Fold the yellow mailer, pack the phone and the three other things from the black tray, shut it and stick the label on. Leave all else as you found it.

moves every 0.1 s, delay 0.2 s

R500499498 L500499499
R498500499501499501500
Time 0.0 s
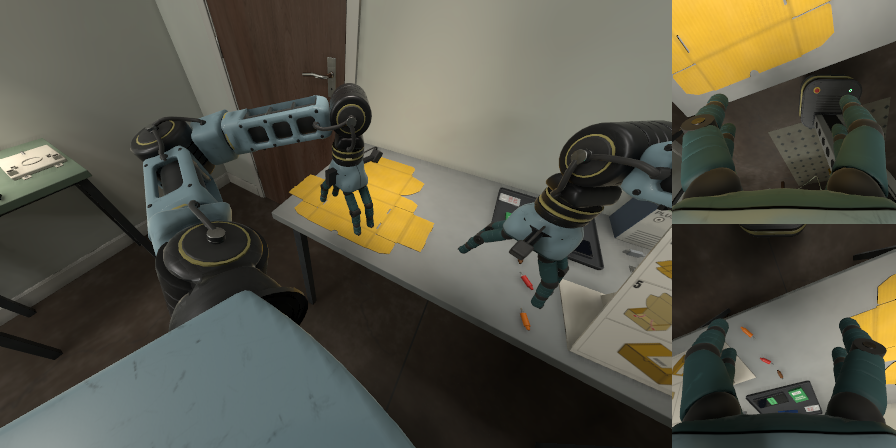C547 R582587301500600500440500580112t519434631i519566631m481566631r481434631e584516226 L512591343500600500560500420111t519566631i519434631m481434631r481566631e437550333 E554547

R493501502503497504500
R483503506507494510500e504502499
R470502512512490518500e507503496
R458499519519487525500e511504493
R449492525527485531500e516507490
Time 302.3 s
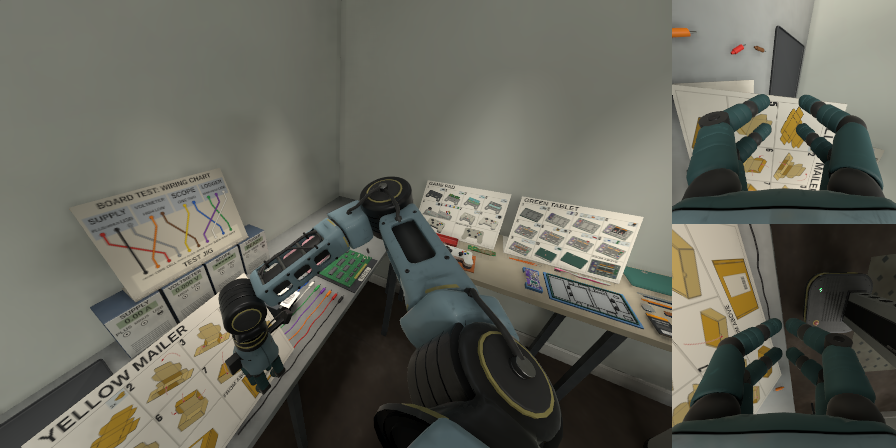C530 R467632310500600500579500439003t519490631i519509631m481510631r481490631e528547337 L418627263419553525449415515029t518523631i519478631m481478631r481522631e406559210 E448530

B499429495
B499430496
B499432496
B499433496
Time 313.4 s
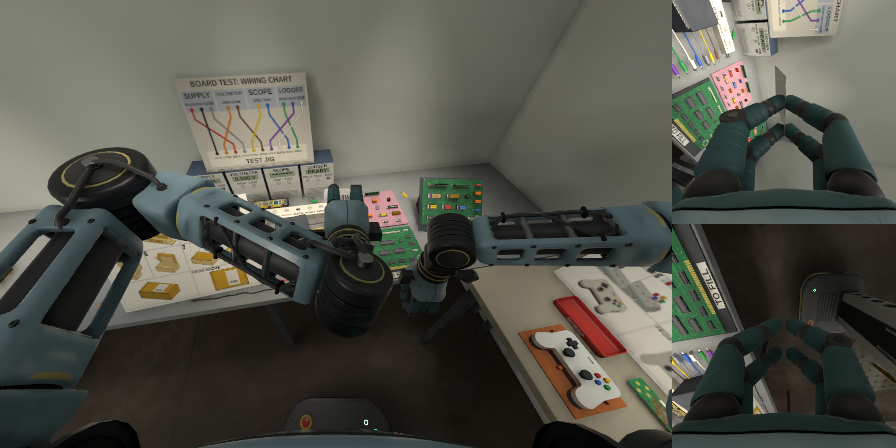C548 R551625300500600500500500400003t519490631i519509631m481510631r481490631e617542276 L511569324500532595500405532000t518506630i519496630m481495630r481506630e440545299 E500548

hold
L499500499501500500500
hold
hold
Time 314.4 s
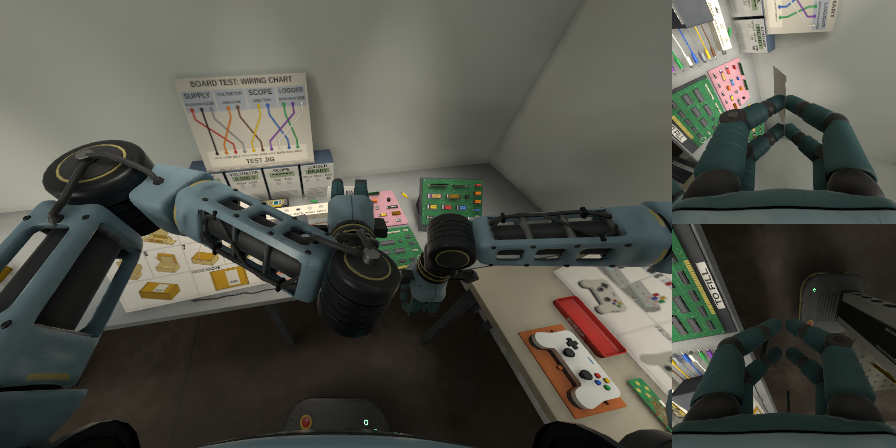C548 R550625300500600500500500400003t519490631i519509631m481510631r481490631e617542276 L511568324500531595500405531000t518506630i519496630m481495630r481506630e441544299 E500548

hold
B500502500
B500506500
B500510501
L496499499 B501515501
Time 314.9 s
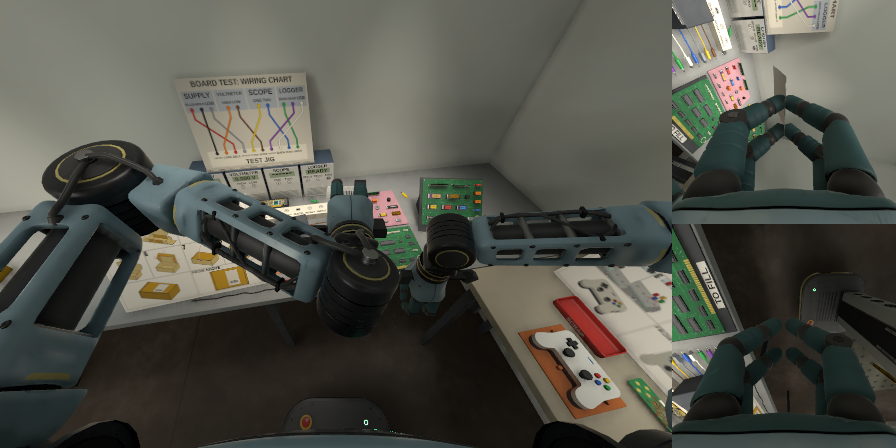C548 R550625300499600500500500400003t519490631i519509631m481510631r481490631e617542276 L511568324500531595500405531000t518506630i519496630m481495630r481506630e440544299 E500548

B501520502
B501525502
B501528502
B501532502
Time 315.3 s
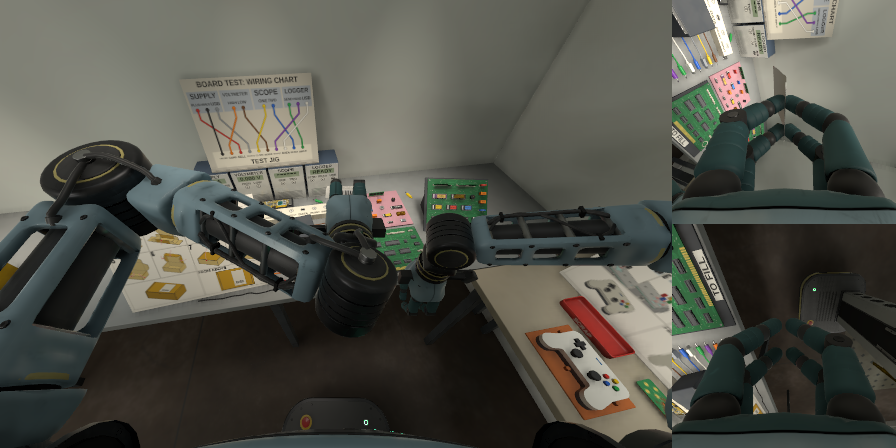C548 R550625300500600500500500400003t519490631i519509631m481510631r481490631e615542276 L511568324500531595500405531000t518506630i519496630m481495630r481506630e438544299 E500548

B501537503
B501541503
B502545503
B502548504
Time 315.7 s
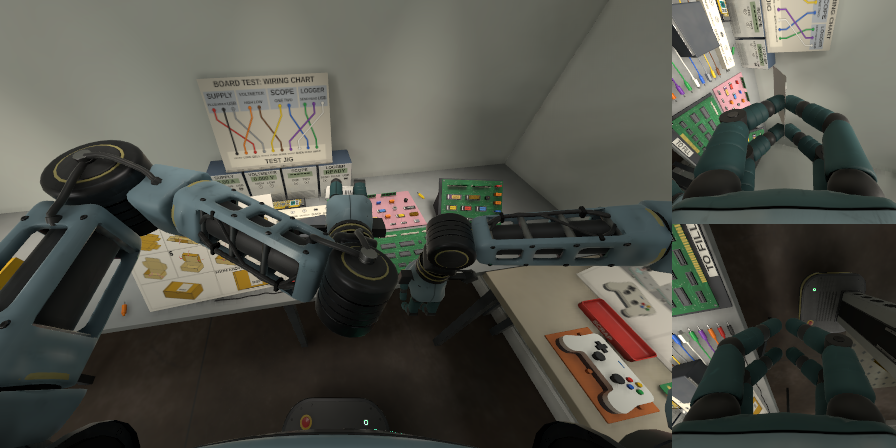C548 R550625300499600500500500400003t519490631i519509631m481510631r481490631e616542276 L511568324500531595500405531000t518506630i519496630m481495630r481506630e440544299 E500548

B502552504
B501555504
B502559504
B502562505
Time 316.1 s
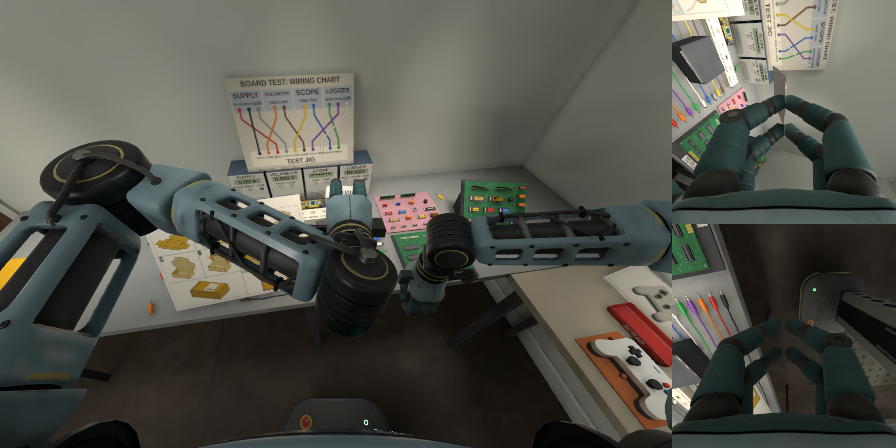C548 R550625300500600500500500400003t519490631i519509631m481510631r481490631e617542276 L511568324500531595500405531000t518506630i519496630m481495630r481506630e440544299 E500548

B502565505
B502567505
B502569505
B502571505
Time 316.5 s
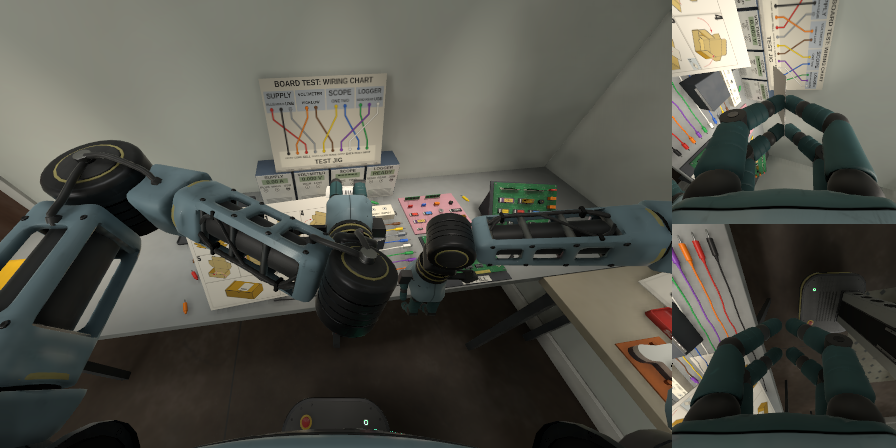C548 R550625300500600500500500400003t519490631i519509631m481510631r481490631e617542276 L511568324500531595500405531000t518506630i519496630m481495630r481506630e440544299 E500548

B502573506
B503575506
B503577506
B502578505
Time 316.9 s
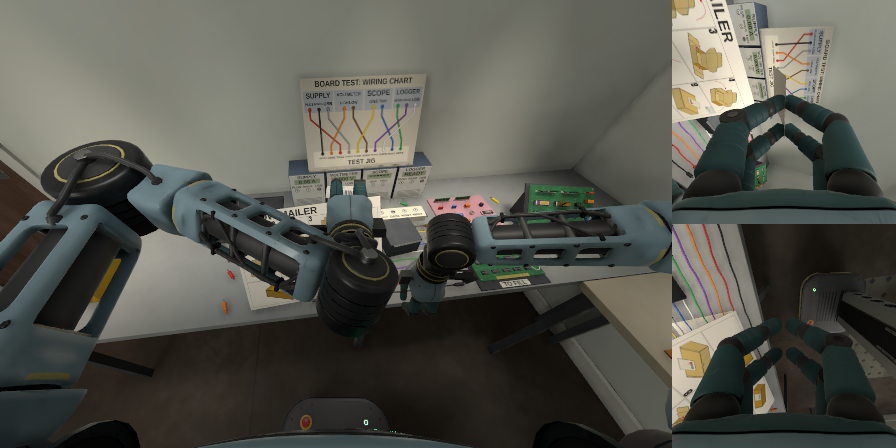C548 R550625300500600500500500400003t519490631i519509631m481510631r481490631e613542276 L511568324500531595500405531000t518506630i519496630m481495630r481506630e436544299 E500548

B502579506
B502579506
B503579506
B503579506
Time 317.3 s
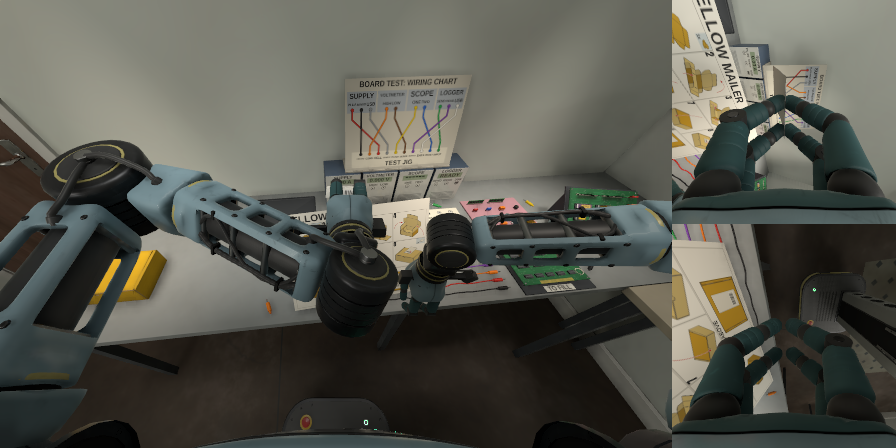C548 R550625300500600500500500400003t519490631i519509631m481510631r481490631e617542276 L511568324500531595500405531000t518506630i519496630m481495630r481506630e441544299 E500548

B503580506
B502580506
B502579506
B502577506
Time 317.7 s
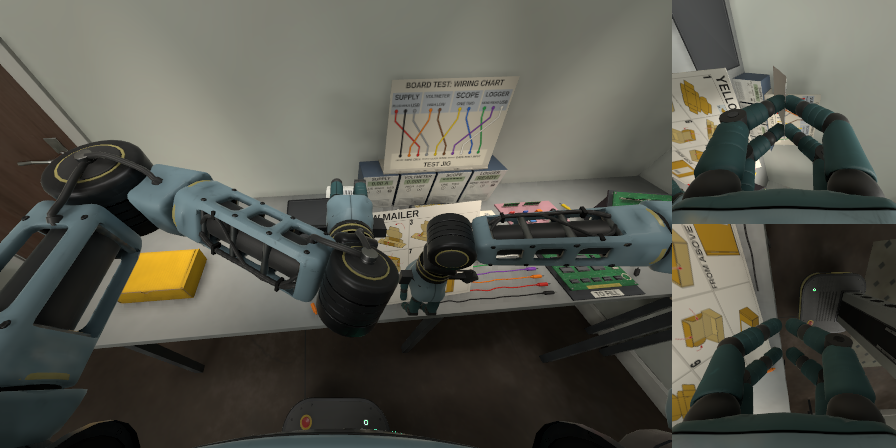C548 R550625300500600500500500400003t519490631i519509631m481510631r481490631e613542276 L511568324500531595500405531000t518506630i519496630m481495630r481506630e436544299 E500548

B502576506
R500500499 B502575505
B503573505
B503571505
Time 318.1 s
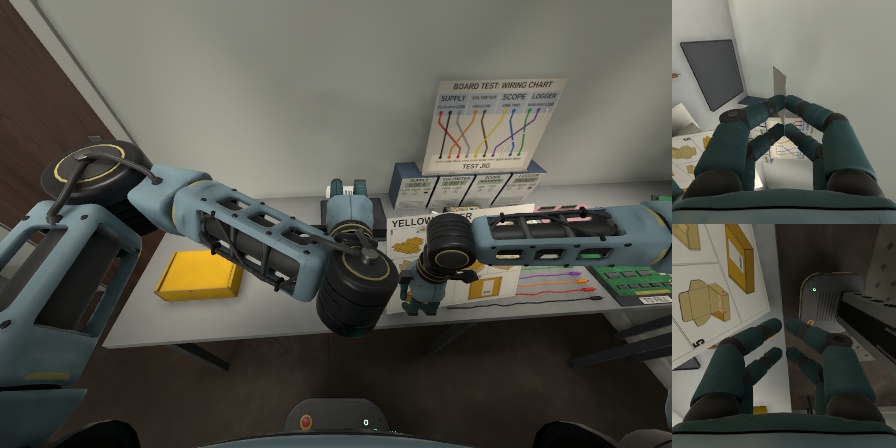C548 R550625300500600500500500400003t519490631i519509631m481510631r481490631e614542276 L511568324500531595500405531000t518506630i519496630m481495630r481506630e437544299 E500548

B502569506
B502567505
B502564505
B502562504
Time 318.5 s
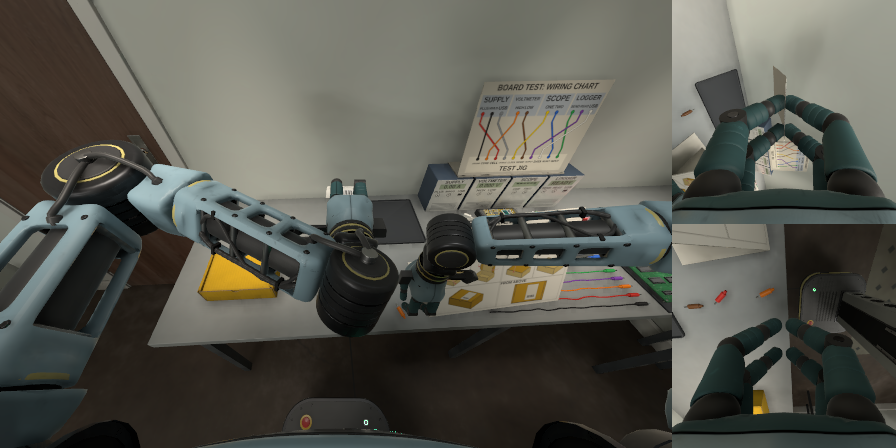C548 R550625300500600500500500400003t519490631i519509631m481510631r481490631e618542276 L511568324500531595500405531000t518506630i519496630m481495630r481506630e441544299 E500548

B502559504
B502555504
B501551504
B501548504
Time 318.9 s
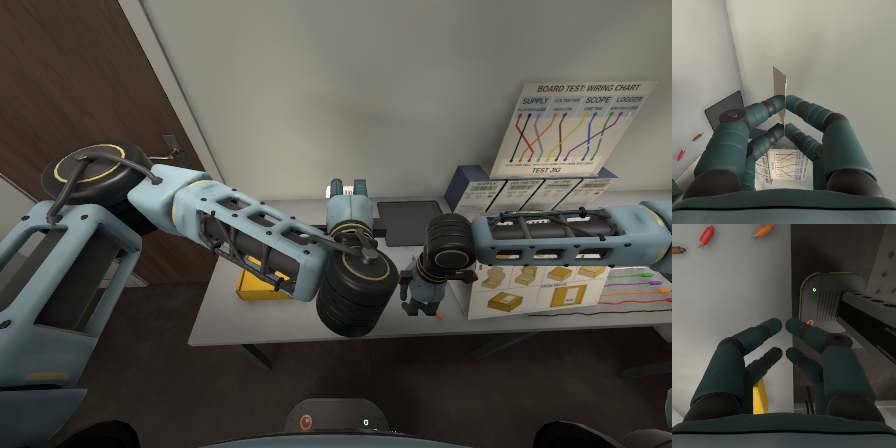C548 R550625300500600500500500400003t519490631i519509631m481510631r481490631e618542276 L511568324500531595500405531000t518506630i519496630m481495630r481506630e441544299 E500548

B501545504
Lt500487494i500519489m500521488 B502541503
B502536502
B501532502
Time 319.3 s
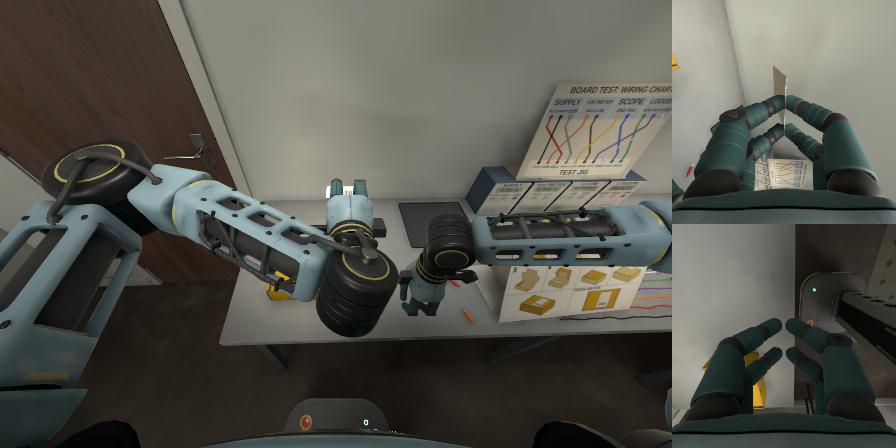C548 R550625300500600500500500400003t519490631i519509631m481510631r481490631e616542276 L511568324500531595500405531000t518506630i519496630m481495630r481506630e439544299 E500548

B501528502
B501524502
B501519502
B500515501
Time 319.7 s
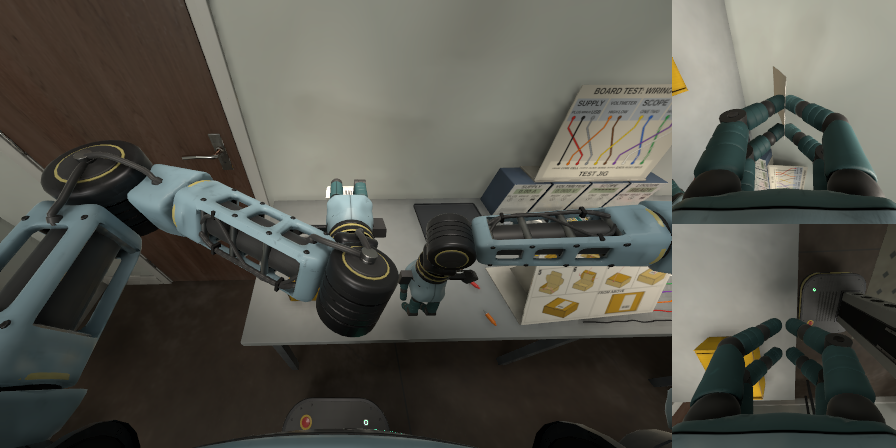C548 R550625300500600500500500400003t519490631i519509631m481510631r481490631e618542276 L511568324500531595500405531000t518506630i519495630m481495630r481506630e441544299 E500548

B500510501
B500506500
hold
hold
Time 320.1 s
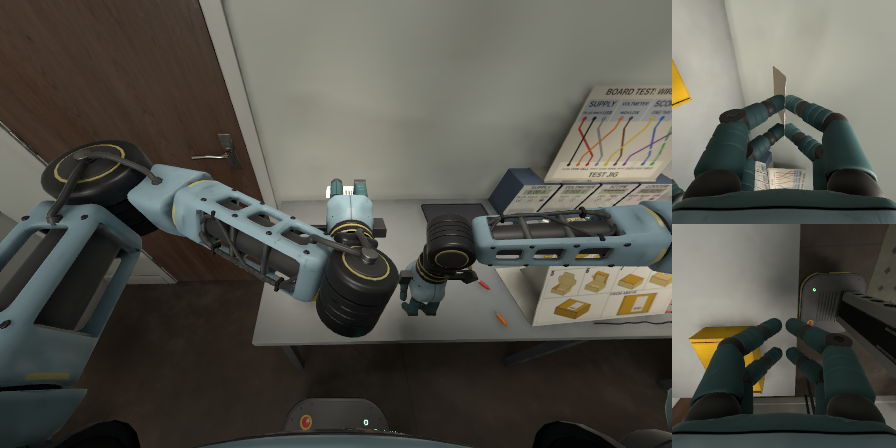C548 R551625300500600500500500400003t519490631i519509631m481510631r481490631e618542276 L511568324500531595500405531000t518506630i519495630m481495630r481506630e441544299 E500548

hold
hold
hold
R490505522 L498522500
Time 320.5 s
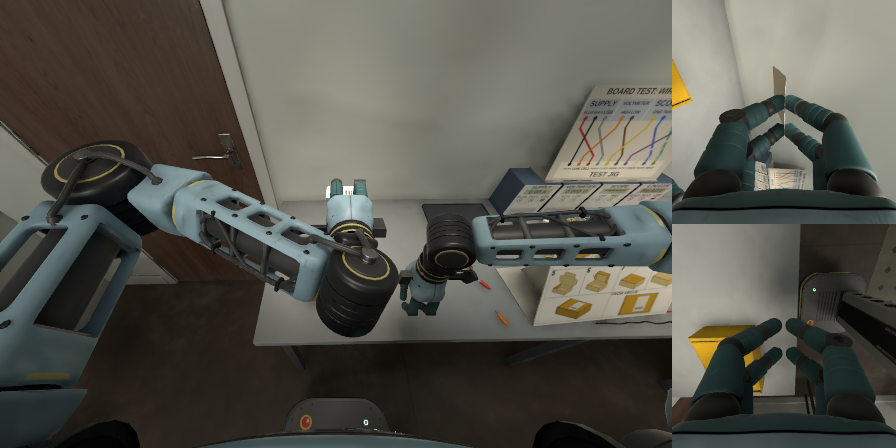C548 R550625300500600500500500400003t519490631i519509631m481510631r481490631e617542276 L511568324500531595500405531000t518506630i519495630m481495630r481506630e440544299 E500548

R482511545 L499545502
R474516563500499500500 L499563504500499500500
R472518569e455509538 L498568505
R472518569501499500500 L498568504
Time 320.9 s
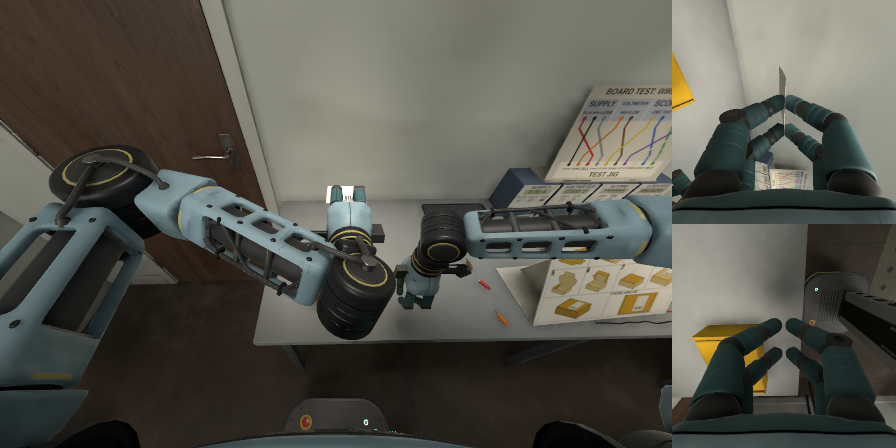C548 R547627309500600500500500400003t519490631i519509631m481510631r481490631e610543284 L511577325500531595500405531000t518506630i519495630m481495630r481506630e441550300 E500548

R472517568 L499568502
R472516568502499500500 L499568502
R474515564 L499568502
R481511545 L499568503499500500500
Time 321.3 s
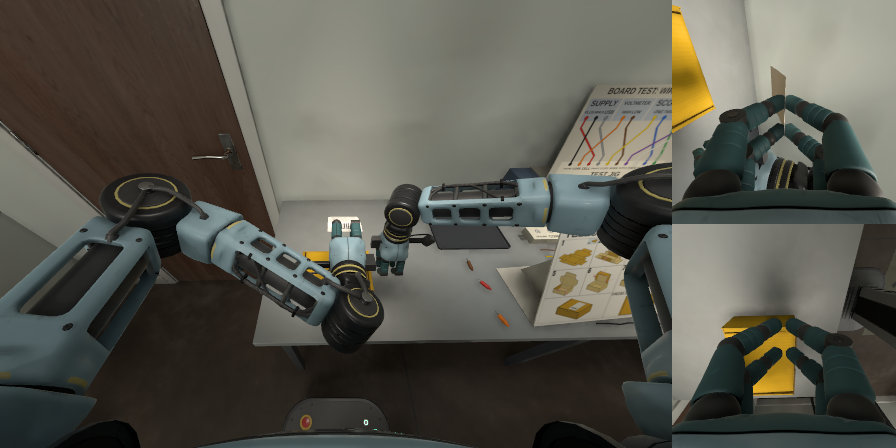C548 R538633332500600498502498400003t519490631i519509631m481510631r481490631e594549294 L511600326499530595500405530000t518506630i519495630m481495630r481506630e445561299 E500548

R490506523 L499568503499499500500
R496501507 L499568503
L500564502e514532489
L500545501
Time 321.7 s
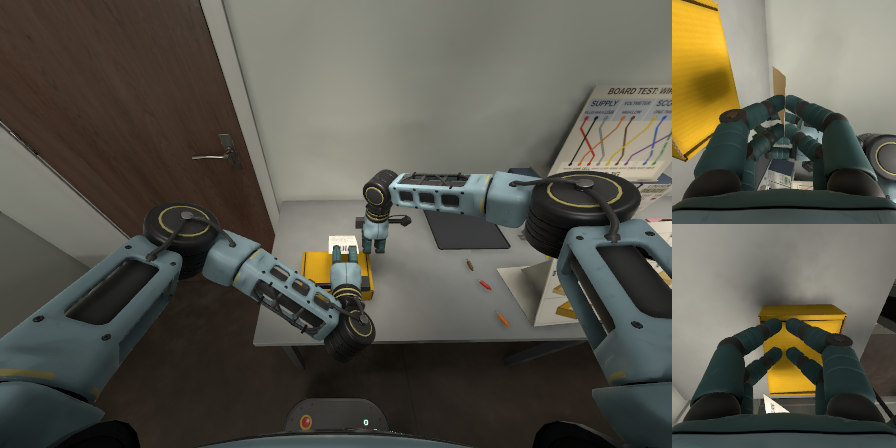C548 R532637346500600499502499400003t519490631i519509631m481510631r481490631e584554297 L511623328498530595499405530000t518506630i519495630m481495630r481506630e449573296 E500548

L499524500
hold
hold
hold
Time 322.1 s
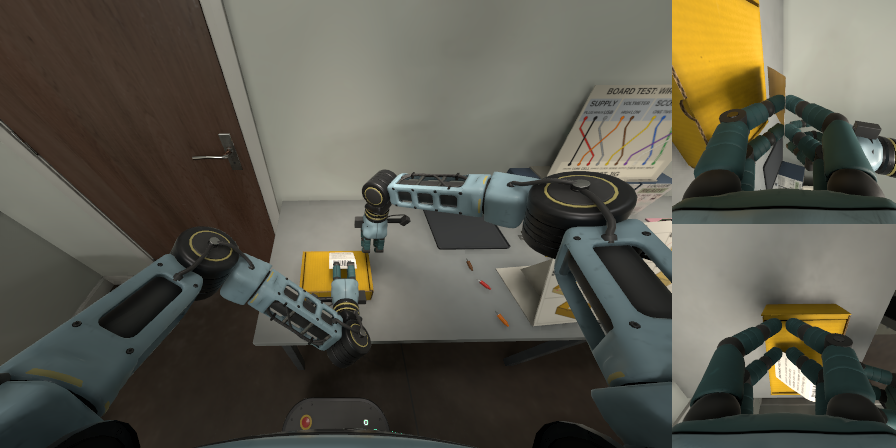C548 R532637347500600500502500400003t519490631i519509631m481510631r481490631e584554298 L511638329497530595499405530000t518506630i519495630m481495630r481506630e452579294 E500548

hold
hold
L500504499
L500509499
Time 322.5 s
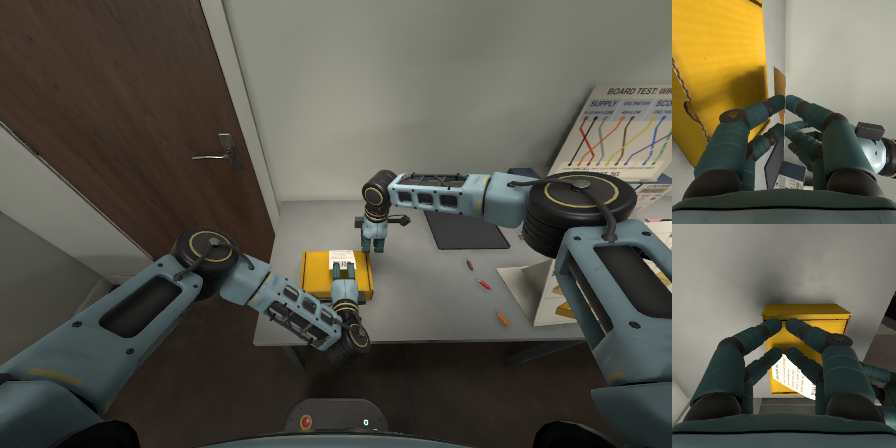C548 R532637347500600500502500400003t519490631i519509631m481510631r481490631e584554298 L511638329498531595499405531000t518506630i519495630m481495630r481506630e452579294 E500548

L500513498
R498500499 L500514497498500500500
R487506501e484503504 L500514495495500500500
R476513502 L500513494492500499500
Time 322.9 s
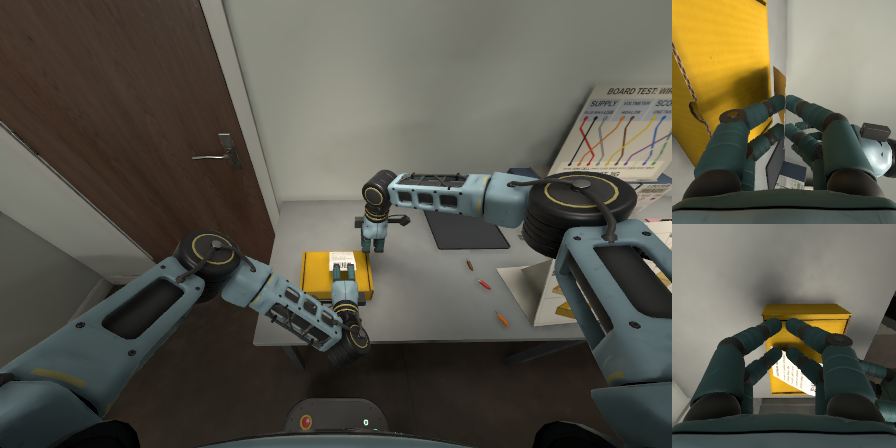C548 R532637347500600500502500400003t519490631i519509631m481510631r481490631e584554298 L511642329498531595499405531000t518506630i519495630m481495630r481506630e453581293 E500548

R472521502 L499511494490500499500
R475525500 L499510495488500499500
R483525498501500501500 L499507497486500500500
R491522497 L501505498486500500500
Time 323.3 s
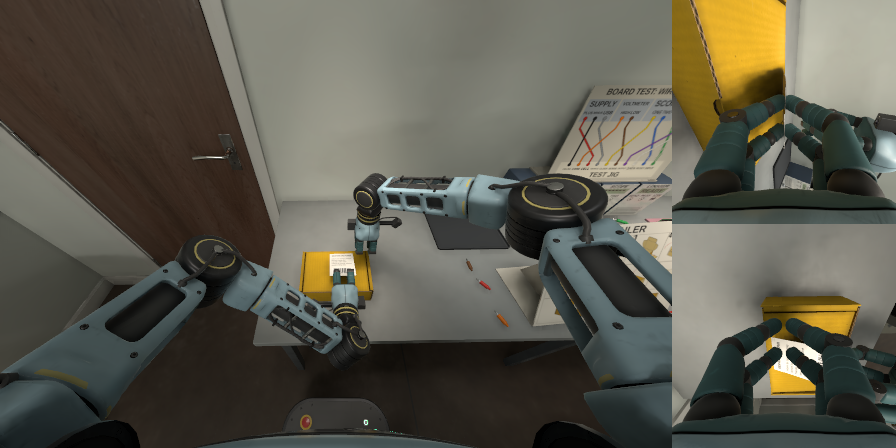C548 R524643348500600499502499400003t519490631i519509631m481510631r481490631e575558299 L511647327498541591499409541000t518506630i519495630m481495630r481506630e451582293 E500548

R496518497 L501502499490501500500
R499515498 L500501499
R500513498 L500500499498500500500
R500511499
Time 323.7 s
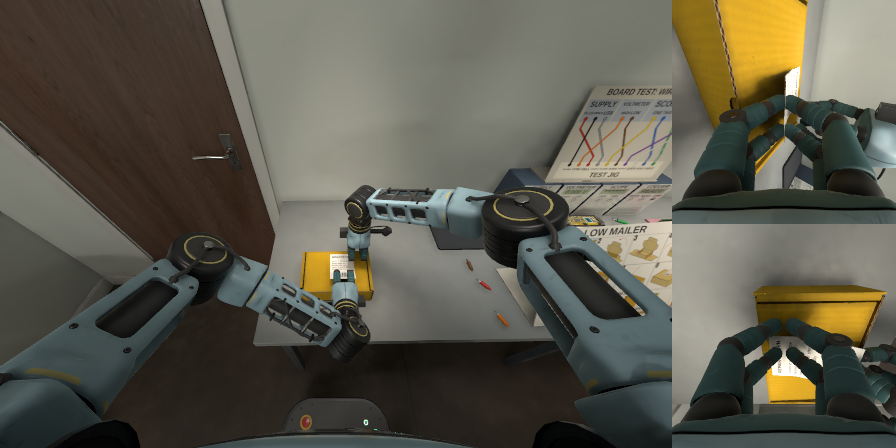C548 R522650347499600500502500400003t519490631i519509631m481510631r481490631e572563299 L511649327498552585499415552000t518506630i519495630m481495630r481506630e449580294 E500548

R499507499 L500499499
Rt500499500
hold
hold
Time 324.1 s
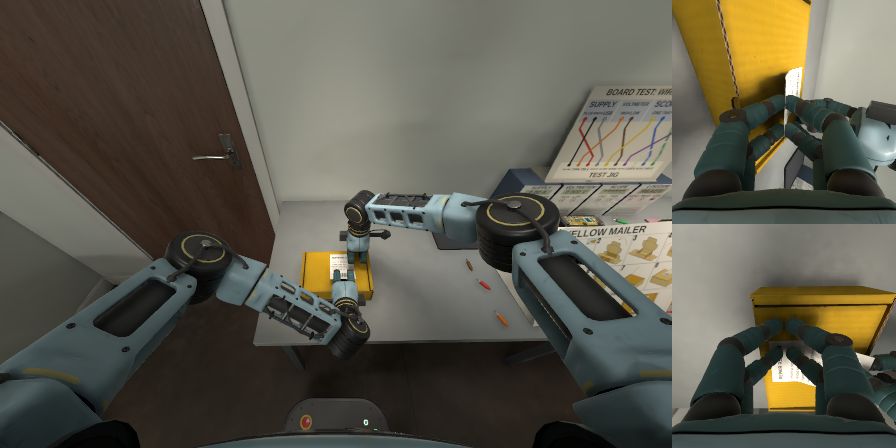C548 R522652348500600501502501400002t519491631i519509631m481510631r481491630e572564300 L511649327498553585499415553000t518506630i519495630m481495630r481506630e449580294 E500548

Rr500498501 Lt500493497i500510495m500511494r500488494
Lt500499500i500499500m500501500r500501500
Ri500501499 Lt500502500i500498500m500498500r500502500
Rt500498501i500501500 Lt500504500i500496500m500496500r500504500
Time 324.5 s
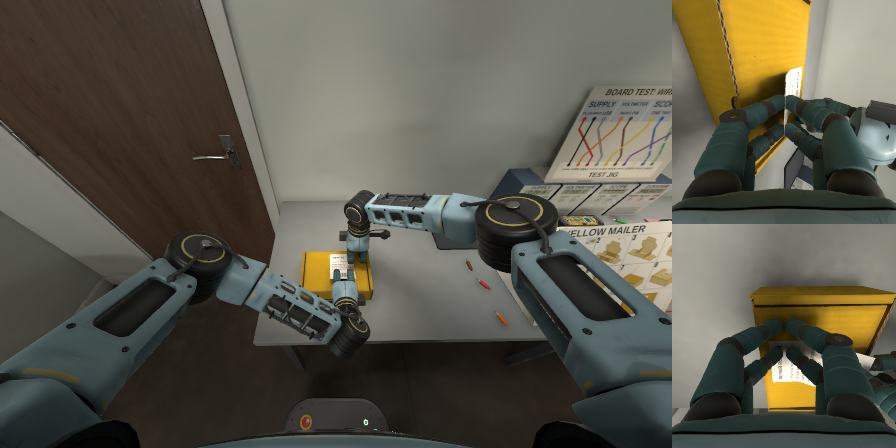C548 R522652348499600501502501400002t519491631i519509631m481510631r481491630e572564300 L511649327498553585499415553000t518507630i519495630m481494630r481507631e449580294 E500548

Lt500505500i500496500m500496500r500504500
Rr500497502 Lt500503500
Li500497500m500498500r500502500
hold
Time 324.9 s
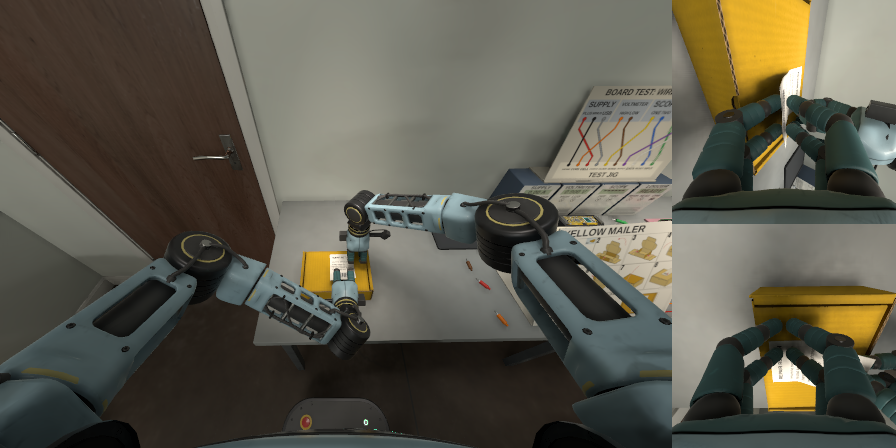C548 R522652348499600501502501400003t519491631i519510631m481510631r481491630e572564300 L511649327498553585499415553004t518511630i519491630m481490631r481511631e449580294 E500548

Rt499498501
Rr500496502
Rt499497501
hold
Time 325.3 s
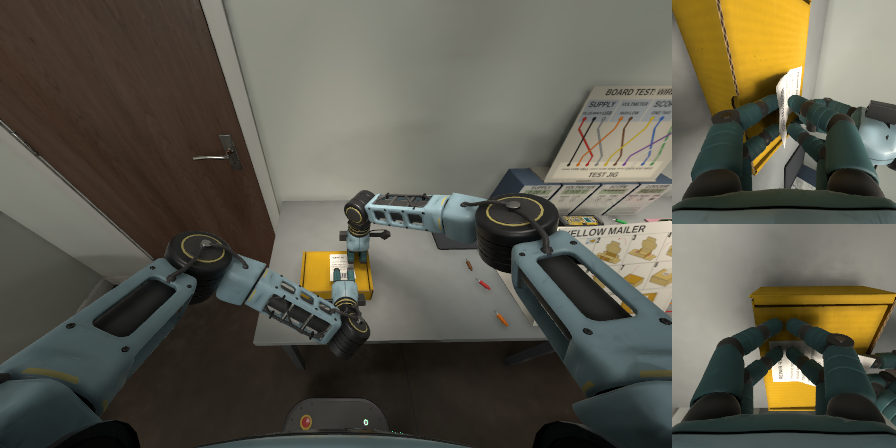C548 R522652348499600501502501400003t518491631i519510631m481510631r481491630e572564300 L511649327498553585499415553006t518511630i519489630m481490631r481512631e449580294 E500548

Li500500499
Rt500497502m500500501r500495503
Ri500499500
hold
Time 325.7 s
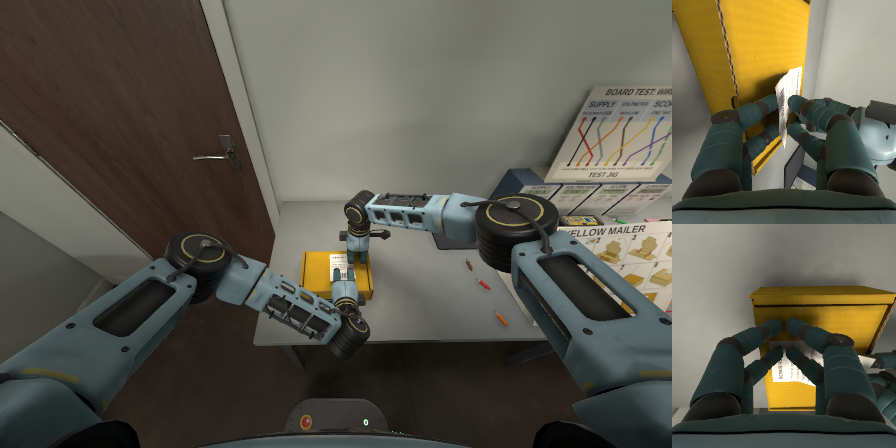C548 R522652348499600501502501400003t518491631i519510631m481510631r481491631e572564300 L511649327498553585499415553006t518511630i519488630m481490631r481512631e449580294 E500548

L499500498i500501500
Ri500501500 L499500494
Rt500496501i500501500r500494502 L499500490
L499500487i500502499
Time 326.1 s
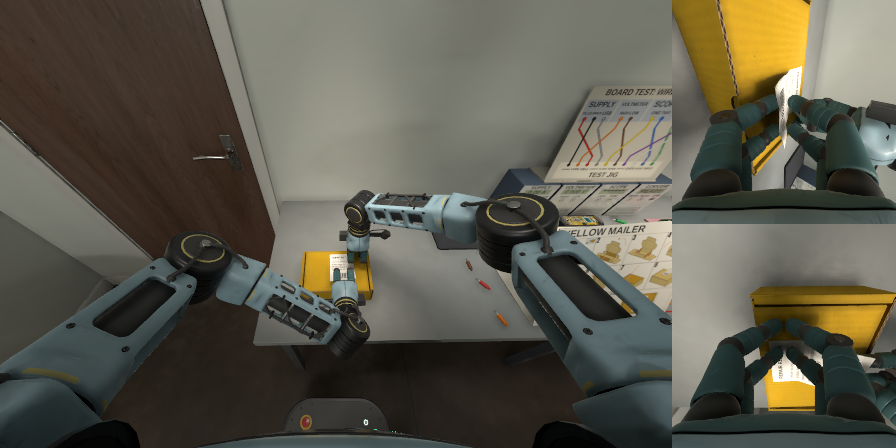C548 R522652348499600501502501400003t518491631i519510631m481510632r481491631e572564300 L511649326498553585499415553007t518511630i519488631m481490631r481512631e449580294 E500548

L499499486
Rm500501500 L499500485i500503499
Rr500493502 L500499484i500504498
L500498483t500501500i500500499m500498500r500501500
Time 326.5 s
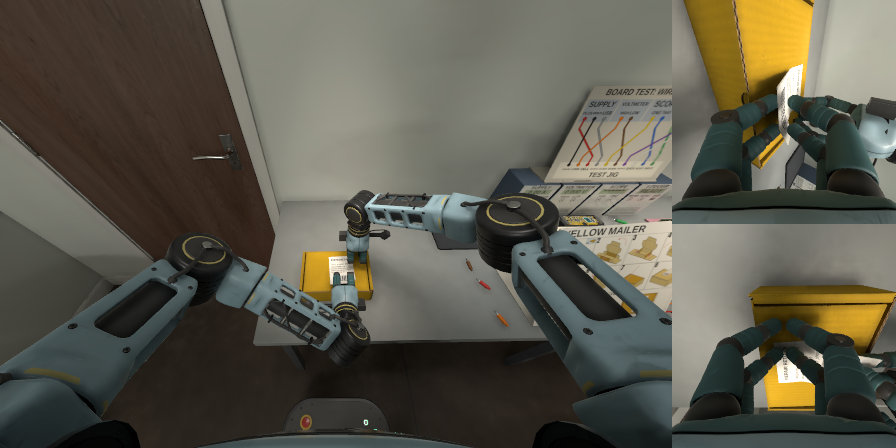C548 R522652348499600501502501400004t519490631i519510631m481510631r481491631e572564300 L511649322498553585499415553005t518511630i519489630m481489631r481512631e449581294 E500548

L500498483t500502500i500498500r500502500
Rr500493503 L500498483i500496501m500497500
L500498485
Rr500492503 Lt500501500i500498501
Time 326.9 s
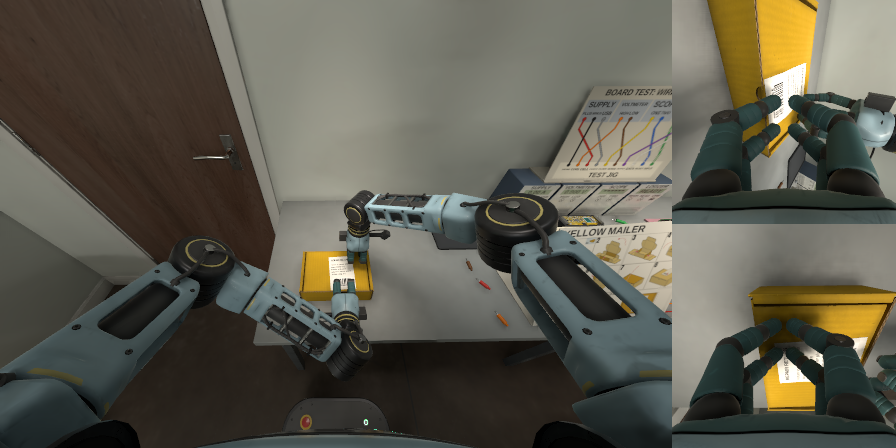C548 R522652348499600501502501400004t519490631i519510631m481510631r481491631e572564300 L512648317498553585499415553008t518513630i519489630m481488631r481513631e450583294 E500548

Lt500501501
hold
Rt499497502
Rr500491503
hold
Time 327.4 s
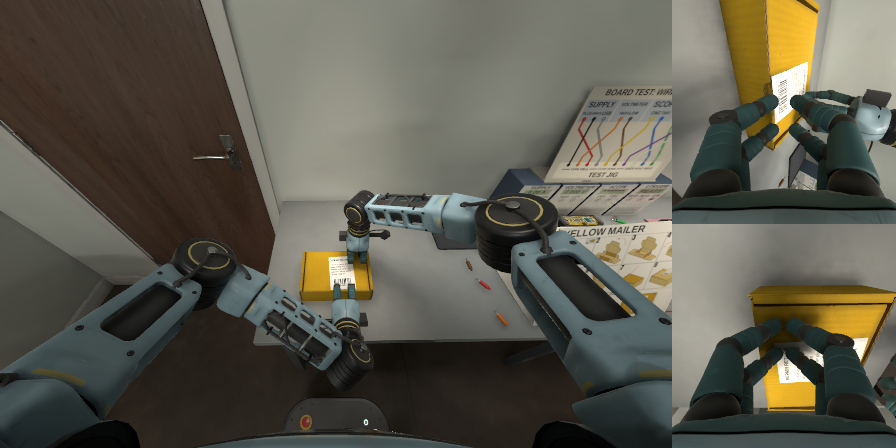C548 R522652348499600501502501400004t519490631i519510631m481510631r481491631e572564300 L512648315498553585499415553011t518514631i519487631m481486631r481514631e450583293 E500548

Rm500501500
hold
Rm500501500 L500501501
Rm500499500r500491503
Rm500499500
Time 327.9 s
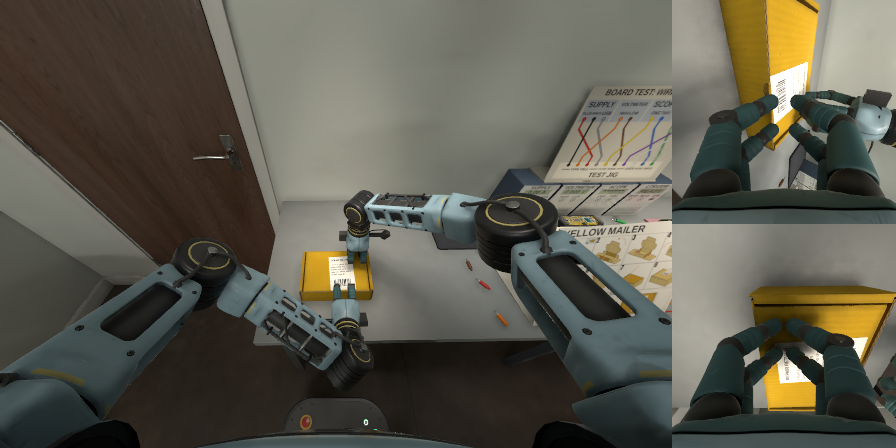C548 R522652348500600501502501400004t519490631i519510631m481510631r481491631e571564300 L512648315498553585499415553011t518514631i519487631m481486631r481514631e450583293 E500548

L500500500
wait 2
R500499499 L481488496t500512500i500488500m500488500r500512500
R498492499 L462477493t500523500i500476500m500477500r500524500e467480509
R489491497t500496501e494495502 L444474495i500478500r500522500
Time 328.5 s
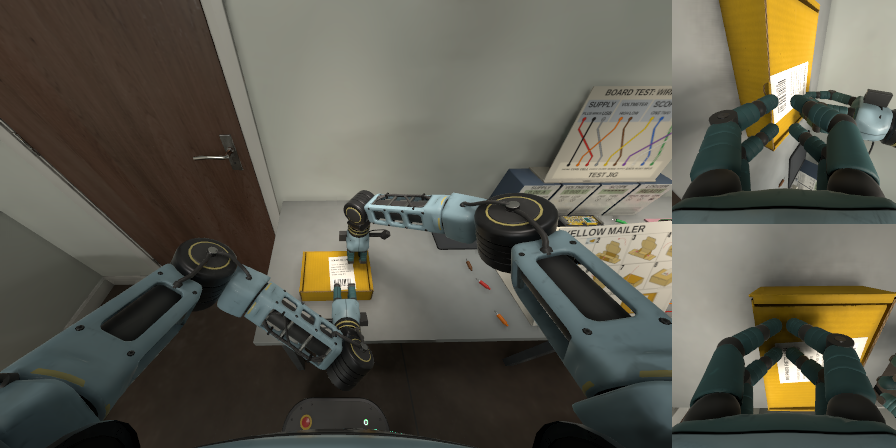C548 R522652348500600501502501400004t518490632i519510631m481510631r481490631e571564300 L511647315498553585499415553014t518516631i519485631m481485631r481515631e449583293 E500548

R477491494t500499500r500500501e485495502 L436479500m500485500
R468494492t501502499r500506498 L432485504
R468497491500500499500t500503499 L435488506e435478487
R477503493r500505498 L454493504e451488486
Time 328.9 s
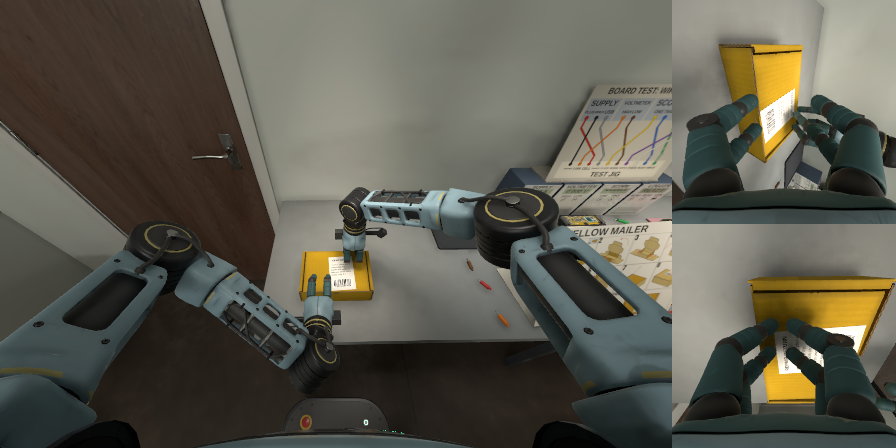C548 R514649346500600500502500400006t518488632i519510631m481510631r481486633e568562299 L488639314499553585499415553056t518537631i519464631m481464631r481536631e432573294 E500548

R488509495r500503499 L476496502e471497489
R497512497
R501511498
hold
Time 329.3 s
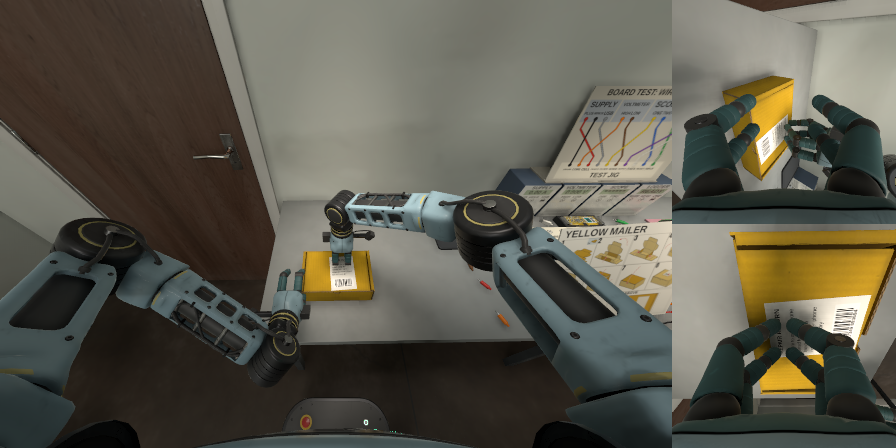C548 R510652345500600500502500400004t518490631i519510631m481510631r481490631e563564299 L480637315498553585498415553057t518537631i519463631m481463631r481537631e419570291 E500548

R502506498
Rt501500500
hold
hold
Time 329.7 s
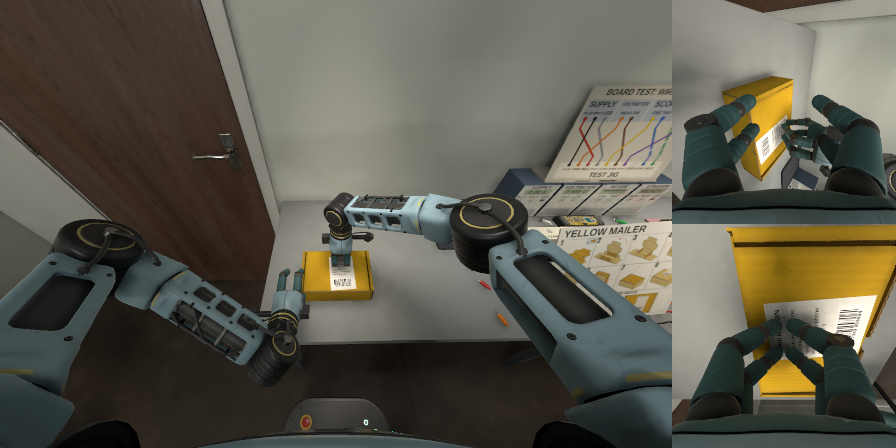C548 R510652345500600501502501400003t519491631i519510631m481510631r481491631e563564300 L479637315498553585499415553057t518537631i519463631m481463631r481537631e419570291 E500548

hold
Rt500499500
hold
Ri500499500m500501500r500499501 L501500500
Rt500499501
hold
Rt500498501
hold
Rr500498501
R502501498
R502494498t500498501
R503490489
R503489473
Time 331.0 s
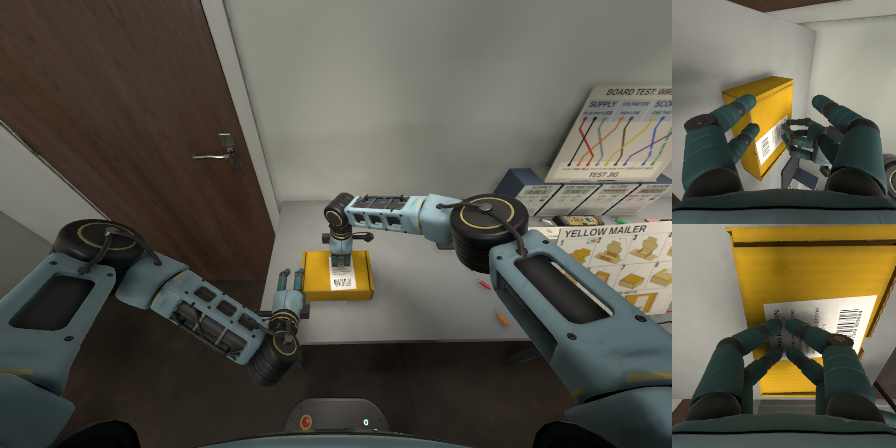C548 R510652345500600501502501400003t519490631i519509631m481510631r481490631e563564300 L480637315498553585499415553057t518537631i519463631m481463631r481537631e419570291 E500548

R503495465t500501500i500501500r500501500e518486502
R503505472
R502511486
R501512495
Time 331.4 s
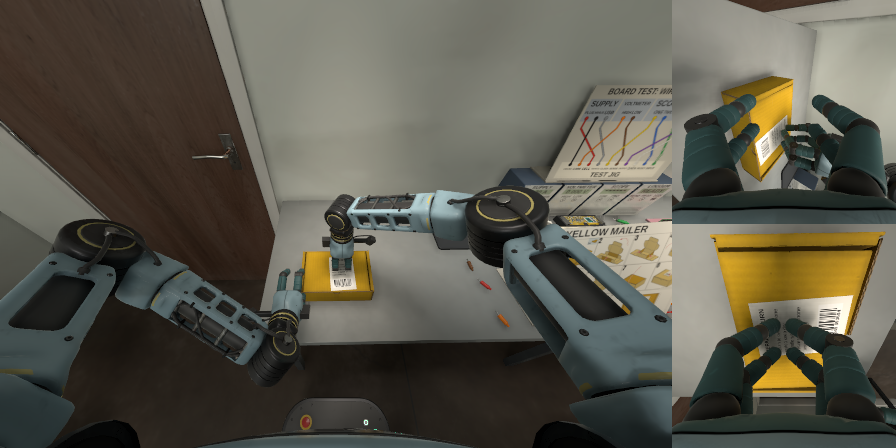C548 R511649337500600501502501400004t519489632i519510631m481510631r481489631e569560300 L480637315498553585499415553057t518537631i519463631m481463631r481537631e419570291 E500548

R500509499
hold
Rt500499500
hold
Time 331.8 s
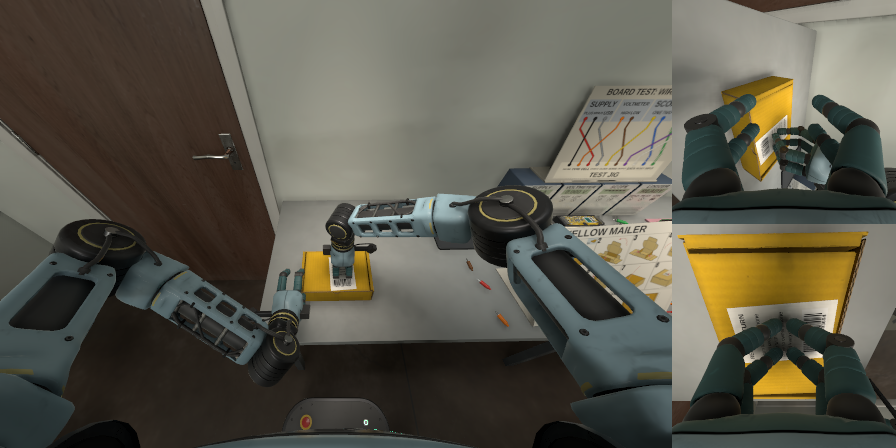C548 R511652336500600501502501400003t519491631i519510631m481510631r481491631e569561300 L480638315498553585499415553057t518537631i519463631m481463631r481537631e419570291 E500548

hold
Rt500498501m500499500r500498501
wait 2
R500497498r500497501
R501491495t500498501
R502488482t500498501
R503490470t500499500r500500501
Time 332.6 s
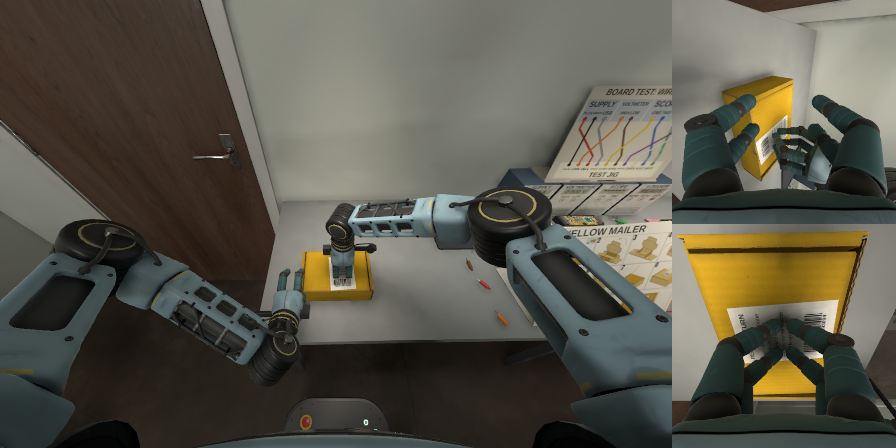C548 R511651335500600501502501400004t519490631i519510631m481509631r481489631e569561300 L480638315498553585499415553057t518537631i519463631m481463631r481537631e419570291 E500548

R503500470t500501500r500501500
R502509480
R501513491
R500511497e496506500
